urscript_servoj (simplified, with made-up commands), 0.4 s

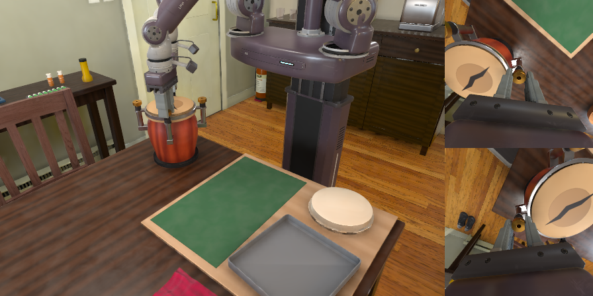R joints 20 22 26 123 -2 8 23, 325 -286 219, 1 -1 -100, 66 75 0, 27. L joints -38 52 13 70 0 45 -22, 455 -122 220, 0 0 -100, 86 51 0, 28. Torso joints 814. Base. Camera 893 632 597, -56 -65 -51, -75 66 -3
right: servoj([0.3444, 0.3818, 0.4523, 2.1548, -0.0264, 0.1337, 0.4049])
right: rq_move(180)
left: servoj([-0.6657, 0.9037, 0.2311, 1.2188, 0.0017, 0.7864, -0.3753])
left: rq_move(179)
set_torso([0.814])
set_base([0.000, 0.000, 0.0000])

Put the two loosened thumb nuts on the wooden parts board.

right: servoj([0.3380, 0.3402, 0.4353, 2.1784, -0.0200, 0.1707, 0.4081])
right: rq_move(255)
left: servoj([-0.6606, 0.8691, 0.2301, 1.2406, 0.0029, 0.8029, -0.3750])
left: rq_move(255)
